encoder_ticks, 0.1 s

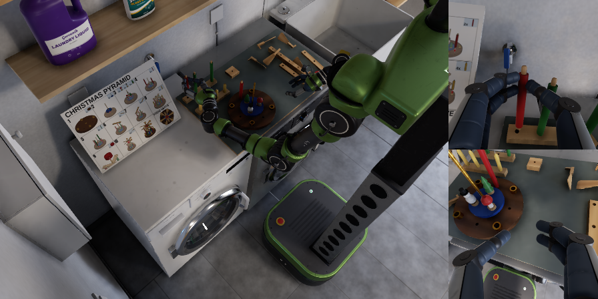R joints -3 -24 128 53 -80 57, 428 -87 973, 66 25 -71, 36 -93 0, 39, tips 0 -28 145, 12 27 147, -12 27 147. L joints 11 12 70 96 -51 -10, 747 231 998, 100 -1 0, -1 -100 0, 8, tips 0 12 145, 12 -13 146, -12 -13 147. Torso joints 699. Base. Camera -115 857 2198, 36 -36 -86, -69 -72 1
2018,1777,3508,2645,1135,2697,39,0,-28,145,12,27,147,-12,27,147,2168,2186,2847,3142,1463,1935,8,0,12,145,12,-13,146,-12,-13,147,699,0,0,2048

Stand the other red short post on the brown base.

2018,1776,3509,2645,1135,2696,39,0,-28,145,12,28,147,-12,28,147,2170,2090,3044,3041,1442,2065,0,0,-1,140,12,-3,142,-12,0,142,699,0,0,2048
